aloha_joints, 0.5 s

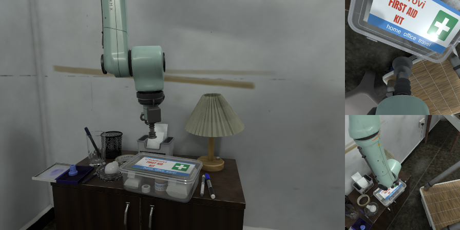R joints -9 88 1 97 40 -10 -14, 651 -63 170, 6 -9 -99, -29 -96 7, 40. Camera 152 229 341, 80 -57 -19, -58 -81 1
[-0.158, 1.540, 0.018, 1.694, 0.701, -0.180, -0.250, 1.00]

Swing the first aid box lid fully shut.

done
